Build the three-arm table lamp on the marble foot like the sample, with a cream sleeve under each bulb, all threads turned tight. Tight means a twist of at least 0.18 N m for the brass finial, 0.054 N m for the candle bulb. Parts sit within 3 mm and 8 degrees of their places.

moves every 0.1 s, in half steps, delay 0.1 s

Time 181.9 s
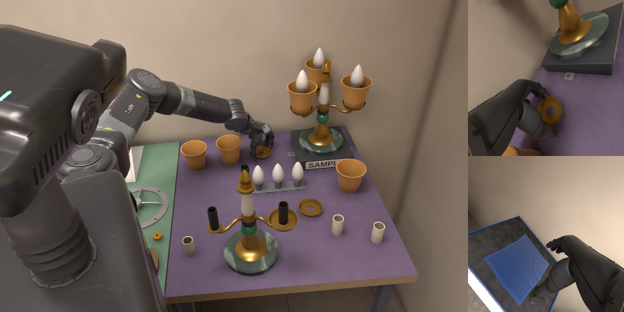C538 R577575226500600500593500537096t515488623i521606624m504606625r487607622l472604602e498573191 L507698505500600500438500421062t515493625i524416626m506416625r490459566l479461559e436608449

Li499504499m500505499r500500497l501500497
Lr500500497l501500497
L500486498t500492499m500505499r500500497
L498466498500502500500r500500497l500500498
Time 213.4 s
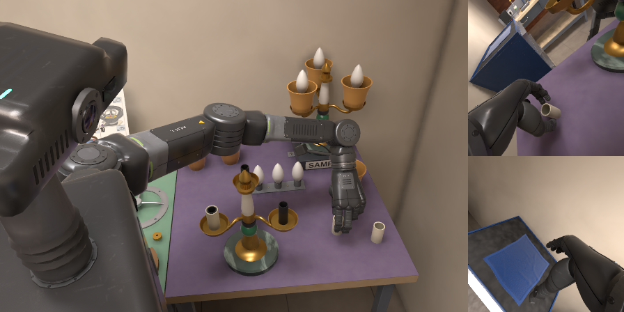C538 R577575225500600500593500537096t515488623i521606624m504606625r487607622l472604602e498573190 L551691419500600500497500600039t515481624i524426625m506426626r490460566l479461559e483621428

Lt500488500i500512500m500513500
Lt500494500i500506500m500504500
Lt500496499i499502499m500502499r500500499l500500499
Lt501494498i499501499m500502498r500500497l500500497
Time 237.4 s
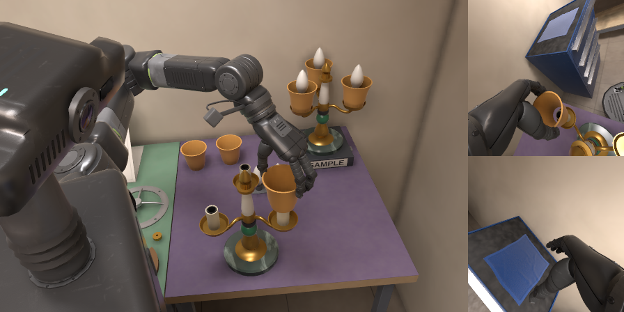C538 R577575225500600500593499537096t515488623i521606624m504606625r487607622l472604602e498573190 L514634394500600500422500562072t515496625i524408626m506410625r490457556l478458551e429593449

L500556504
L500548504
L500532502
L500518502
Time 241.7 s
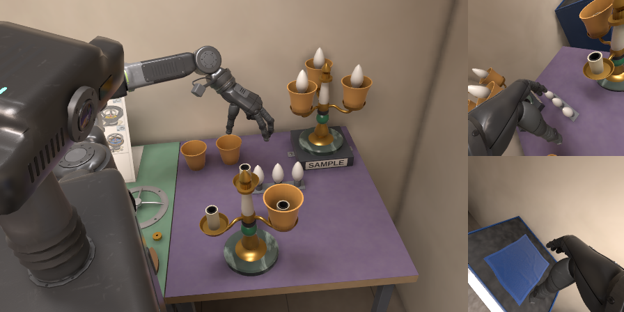C538 R577575225500600500593499537096t515488623i521606624m504606625r487607622l472604602e498573190 L495654471500600500404501529094t515508624i524399626m506399625r490459566l479461560e405600445

L456546594500486502500
L458546592500486500500
L458546592502486500500
L461548586502488500500
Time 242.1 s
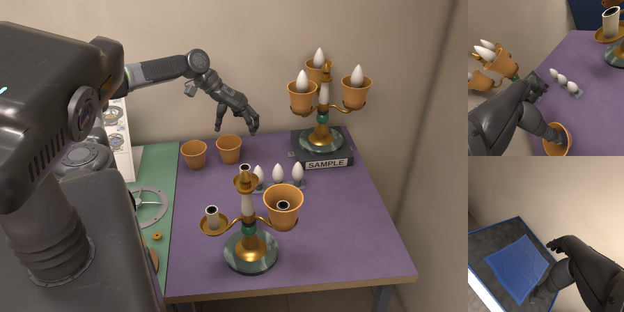C538 R577575226500600500593499537096t515488623i521606624m504606625r487607622l472604602e498573190 L486663489500600499402500520094t515508624i524399626m506399625r490459566l479461560e408601446

L466548577502490500500
Re500502500 L479546550502492500500e535504508
L489538523
L499520506
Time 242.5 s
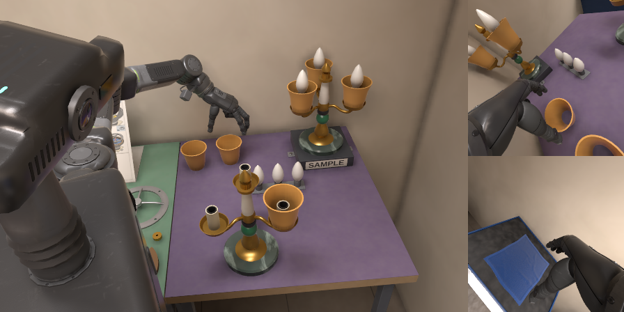C538 R577575226501600500593499537096t515488623i521606624m504606625r487607622l472604602e499573190 L481673501500600500401500515094t515508624i524399626m506399625r490459566l479461560e415602448

hold
hold
hold
hold
hold
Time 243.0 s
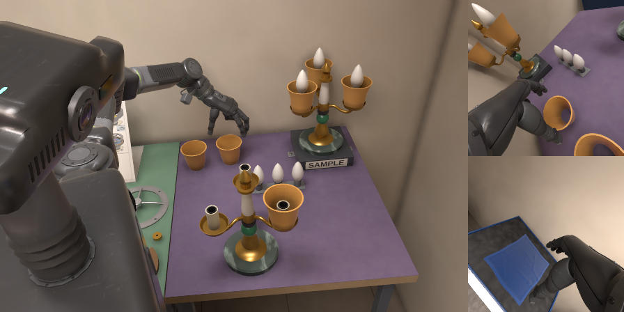C538 R577575226500600500593499537096t515488623i521606624m504606625r487607622l472604602e499573190 L481674501500600500401500515094t515508624i524399626m506399625r490459566l479461560e415602448

hold
L502498498
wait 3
L500516496
L501532492
L501546494
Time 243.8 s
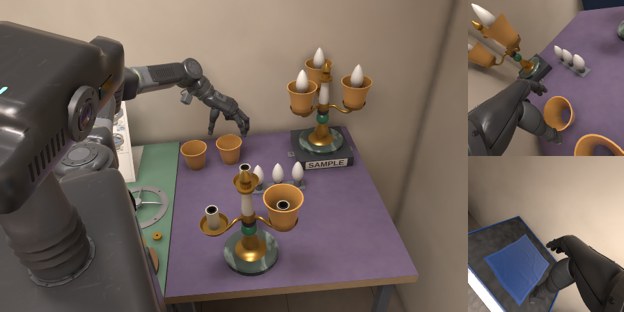C538 R577575226500600500593499537096t515488623i521606624m504606625r487607622l472604602e499573190 L481676500500600500401500514094t515508624i524399626m506399625r490459566l479461560e416603448

L500548498
L502538500
L502522498
L502510498
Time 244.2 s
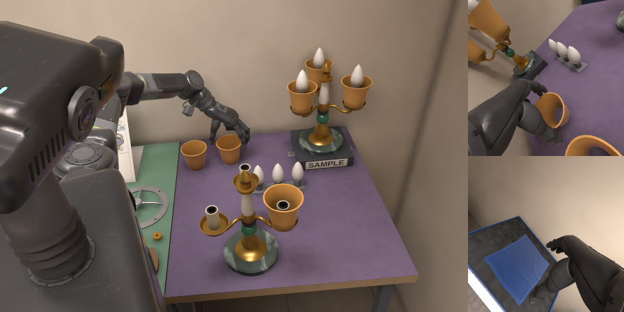C538 R577575226500600500593499537096t515488623i521606624m504606625r487607622l472604602e499573190 L481684500500600500401500514094t515508624i524399626m506399625r490459566l479461560e418605448

hold
hold
hold
Lt500495500i500505500m500506500
Lt500489500i500511500m500511500
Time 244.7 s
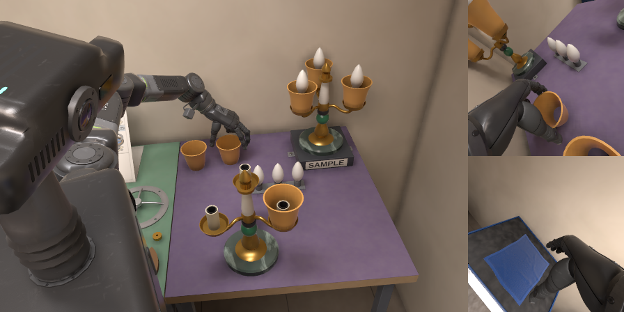C538 R577575226500600500593499537096t515488623i521606624m504606625r487607622l472604602e499573190 L481685499500600500401500514093t515508624i524400626m506399625r490459566l479461560e419605448

Lt500489500i500511500m500512500
Lt500490500i500509500m500505500
Lt499500500i500499500
Lt500496500i499500500m500502500r500500499l500500499
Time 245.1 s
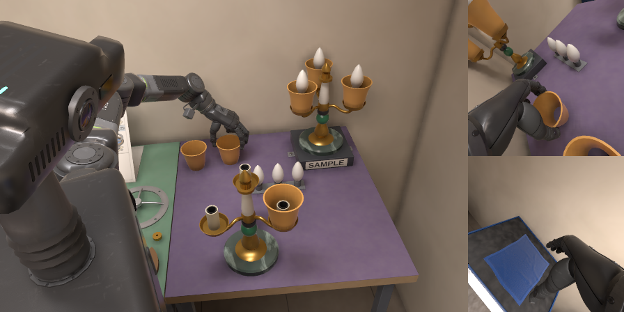C538 R577575226500600500593499537096t515488623i521606624m504606625r487607622l472604602e499573190 L481685499500600500401500514073t515498624i524410626m506409625r490459566l479461560e419605448

Lt501491501i499503500m500505500r500500497l501500497
Lm500504500
Lt501491500i500505500m500506499r500500497l501499497
Lt500492500r500500497l501499497
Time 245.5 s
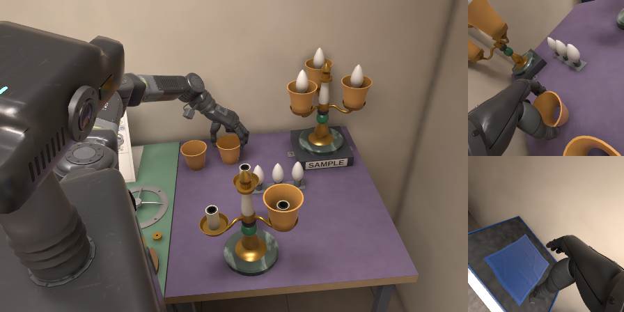C538 R577575226500600500593499537096t515488623i521606624m504606625r487607622l472604602e499573190 L481685499500600500401500514072t515497625i524410625m506409625r490459563l479461557e419605448

L502486500r500500497
L502466498m500505500r500500497l500500498
L503442486
L506426464500502500500r500499497l500500498
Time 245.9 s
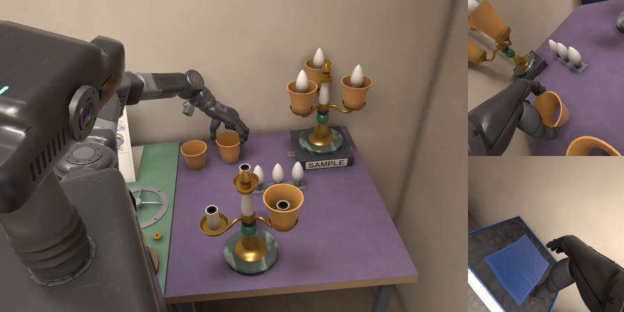C538 R577575226500600500593500537096t515488623i521606624m504606625r487607622l472604602e499573190 L481679499500600500401500515072t515497624i524410625m506410625r490460560l479460554e415604448

L510418443498504500500
L514418423498506500500
L517422415500506500500r499499498l500499499
L519422414500508500500
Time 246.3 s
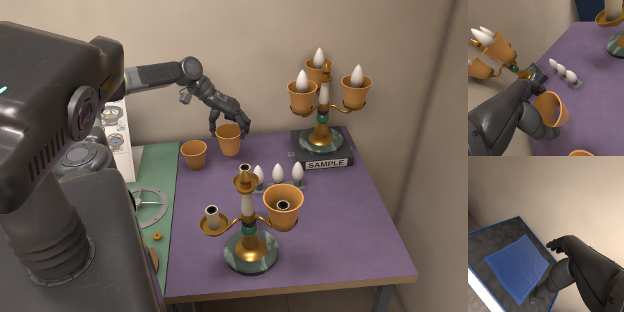C538 R577575226500600500593499537096t515488623i521606624m504606625r487607622l472604602e499573190 L483664485500600500402500518072t515497624i524410625m506410625r490458557l479460552e403601444

L520422412e460504480
L520422412498506500500r500499499l500499499e468506482
L518424411498508500500e477506487
L517424413498508500500e487502493
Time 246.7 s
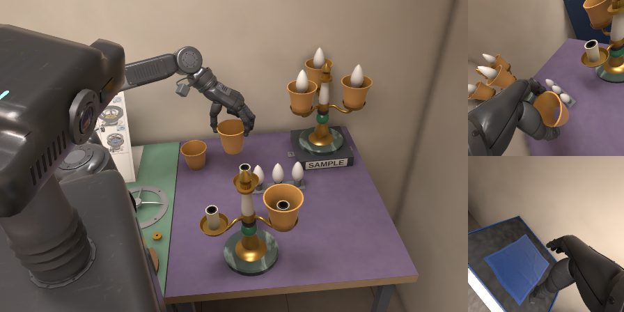C538 R577575225500600500593500537096t515488623i521606624m504606625r487607622l472604602e498573191 L487648467500600500403500523072t515497624i524410625m506410625r490457556l478459551e395602441

L519426414498506502500e494502497
L519424414498506502500
L520426412500506500500
L520434410500508500500
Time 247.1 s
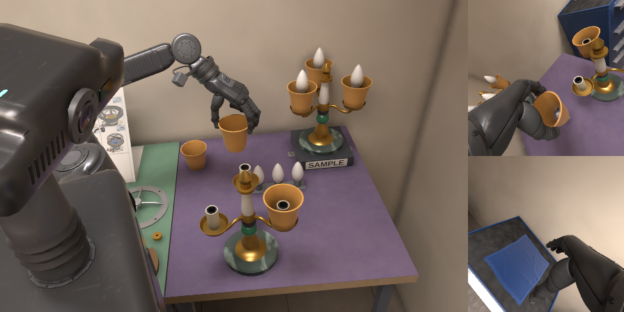C538 R577575225500600500593499537096t515488623i521606624m504606625r487607622l472604602e498573190 L490633450500600500404500527072t515497624i524410625m506410625r490457556l478458551e395602440

L521450402498508500500
L521474402498506500500
L517496415498504500500
L512514447
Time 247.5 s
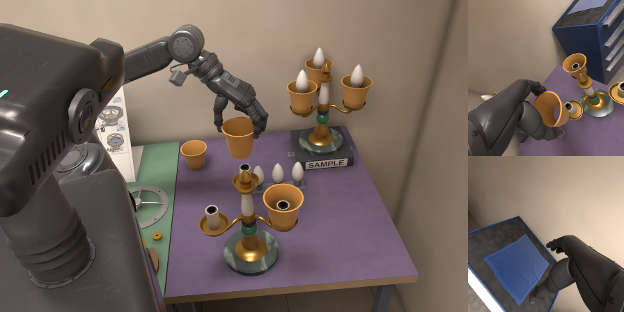C538 R577575225500600500593499537096t515488623i521606624m504606625r487607622l472604602e498573191 L493627430500600500405500531072t515497624i524410625m506410625r490457556l478458551e397601442

L507518477
L503512494
L502504500500502500500
hold
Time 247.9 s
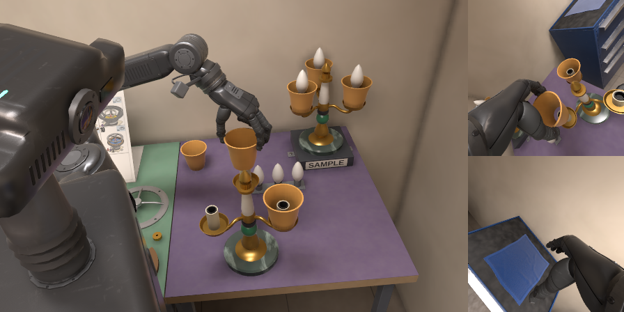C538 R577575225500600500593499537096t515488623i521606624m504606625r487607622l472604602e498573191 L494629427500600500405500531072t515497624i524410625m506410625r490457556l478458551e397601442

hold
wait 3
L502500504
hold
hold
